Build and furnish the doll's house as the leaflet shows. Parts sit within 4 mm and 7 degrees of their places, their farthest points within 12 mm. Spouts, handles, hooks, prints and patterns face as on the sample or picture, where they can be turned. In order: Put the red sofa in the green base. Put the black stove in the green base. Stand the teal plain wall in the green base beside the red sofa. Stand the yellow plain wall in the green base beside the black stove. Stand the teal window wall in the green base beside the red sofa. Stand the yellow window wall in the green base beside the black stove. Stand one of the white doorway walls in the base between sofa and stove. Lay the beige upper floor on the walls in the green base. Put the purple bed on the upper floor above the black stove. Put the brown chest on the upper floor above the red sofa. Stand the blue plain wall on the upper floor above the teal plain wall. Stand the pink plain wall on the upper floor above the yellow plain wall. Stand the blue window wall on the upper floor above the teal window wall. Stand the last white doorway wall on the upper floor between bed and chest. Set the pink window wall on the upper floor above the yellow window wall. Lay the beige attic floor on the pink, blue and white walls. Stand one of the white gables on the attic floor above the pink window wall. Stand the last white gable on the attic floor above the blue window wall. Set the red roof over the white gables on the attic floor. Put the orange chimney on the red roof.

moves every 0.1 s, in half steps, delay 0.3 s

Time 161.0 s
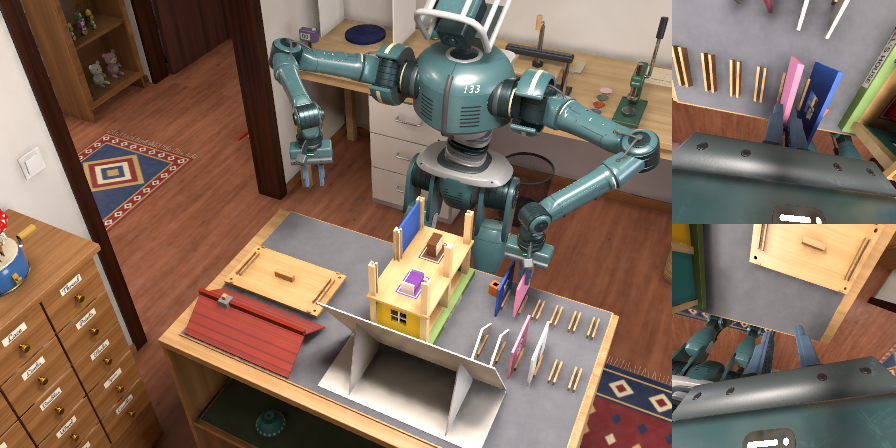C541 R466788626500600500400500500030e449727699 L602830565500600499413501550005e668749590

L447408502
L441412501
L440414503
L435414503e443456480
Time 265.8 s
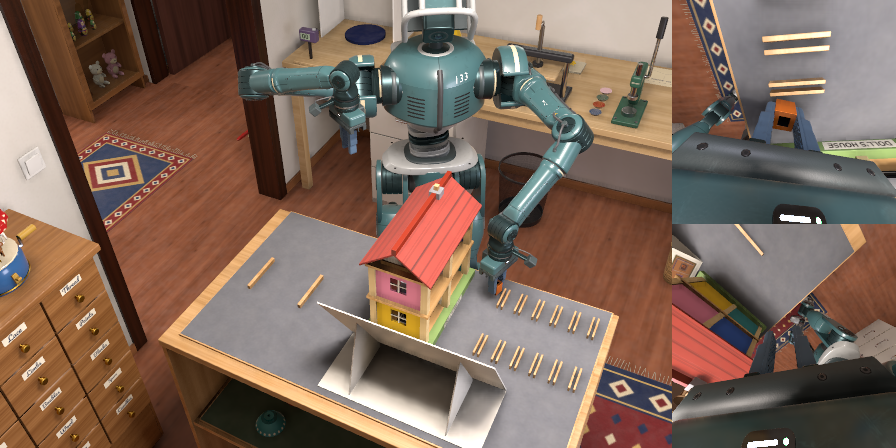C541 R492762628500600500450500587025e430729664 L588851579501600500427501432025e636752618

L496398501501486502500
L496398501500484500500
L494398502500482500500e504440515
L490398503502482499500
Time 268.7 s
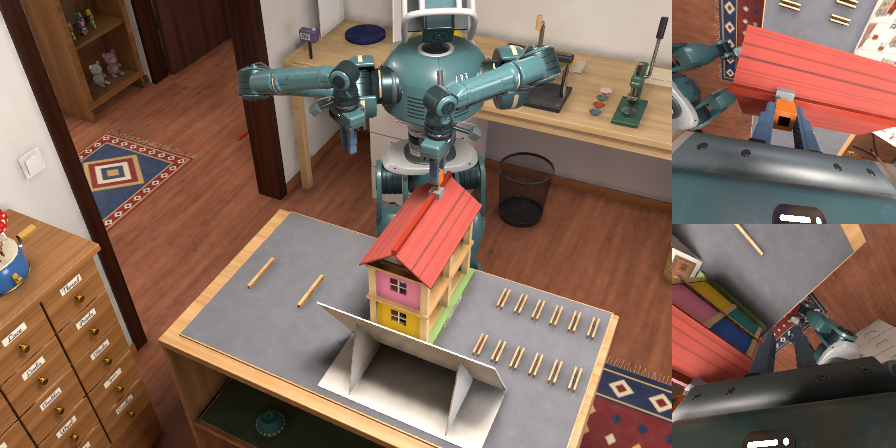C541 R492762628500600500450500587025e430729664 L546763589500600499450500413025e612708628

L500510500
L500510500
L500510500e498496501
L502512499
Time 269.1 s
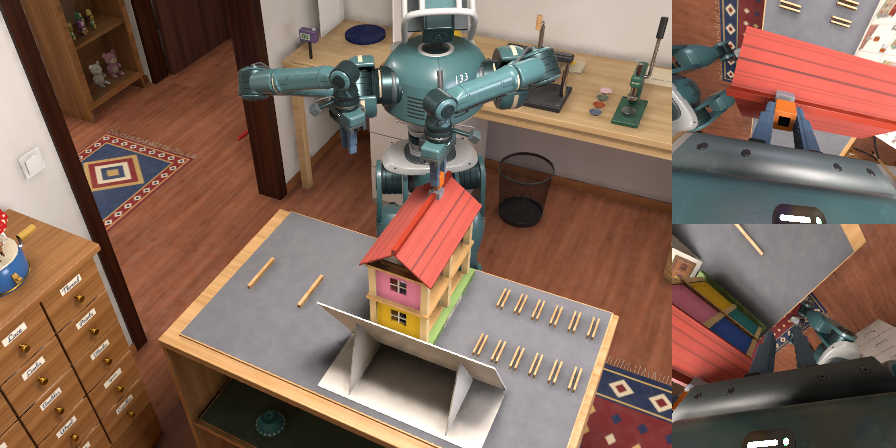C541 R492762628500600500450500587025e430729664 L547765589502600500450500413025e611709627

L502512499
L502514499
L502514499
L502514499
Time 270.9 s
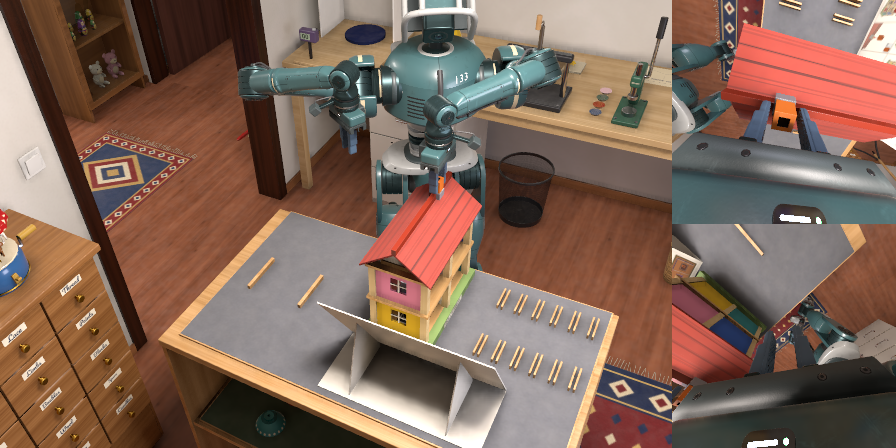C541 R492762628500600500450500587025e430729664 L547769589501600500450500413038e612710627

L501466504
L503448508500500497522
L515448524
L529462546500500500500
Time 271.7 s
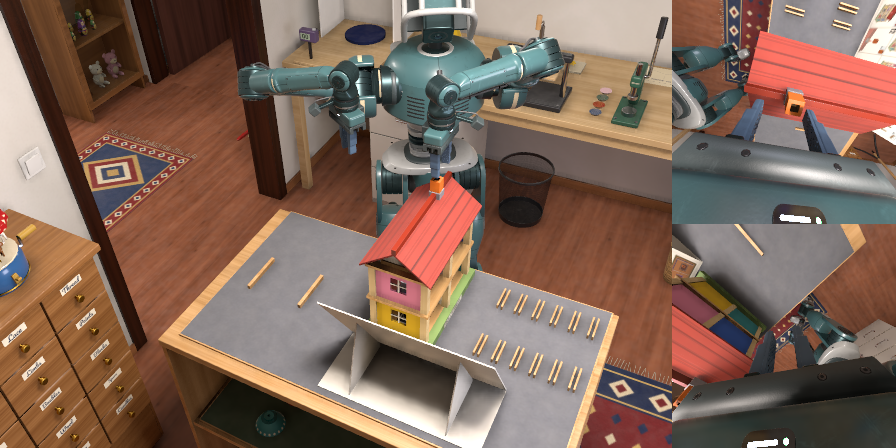C541 R491762628500600500450500587025e430729664 L550757594502600499450500413060e616704631

L558508584501502502500
L558510584
L554508579
L550506570
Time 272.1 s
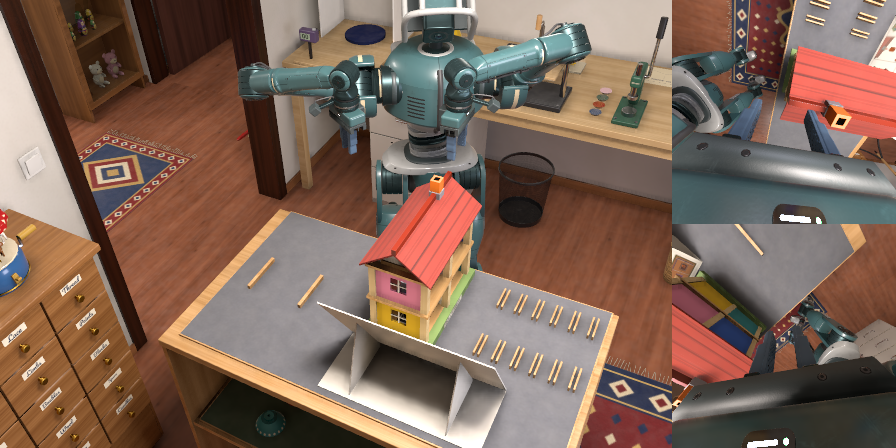C541 R492762628500600500450500587025e430729664 L562757612501600499450500413060e633699638

L538506554
L523504535
L510502517
hold
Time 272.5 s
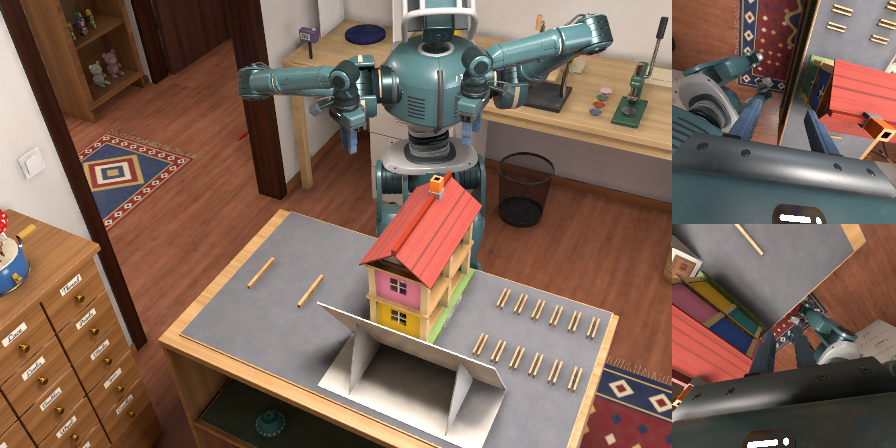C541 R492762628500600500450500587025e430729664 L574759629500600499449499414060e647699646

hold
hold
hold
hold
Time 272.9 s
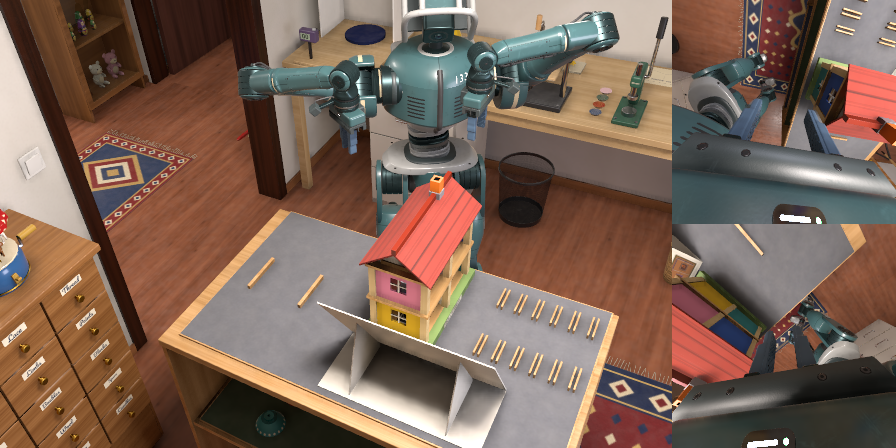C541 R492762628500600500450500587025e430729664 L577760634500600500449500414060e651699649

hold
hold
hold
hold
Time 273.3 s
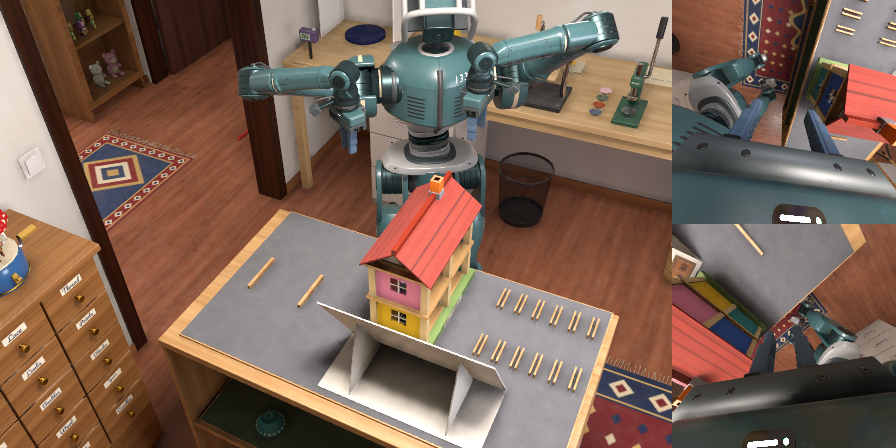C541 R492762628500600500450500587025e430729664 L577760634500600500449500414060e651699648

hold
hold
hold
hold
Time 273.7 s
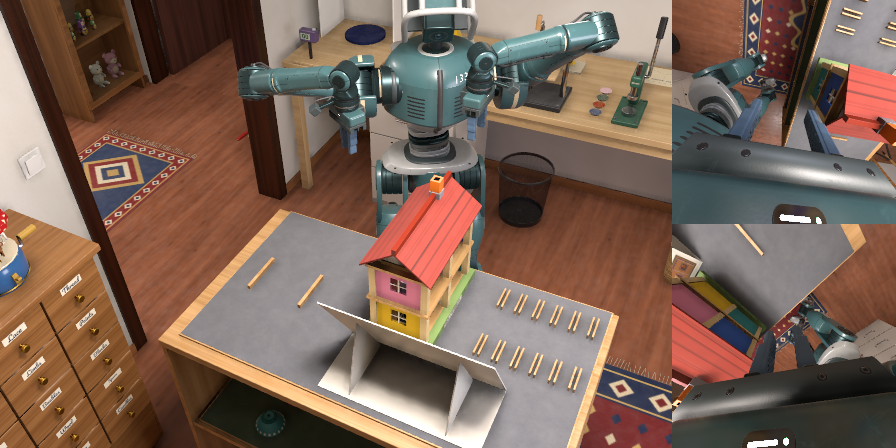C541 R492762628500600500450500587025e430729664 L577760634500600500449500414060e651699648

done
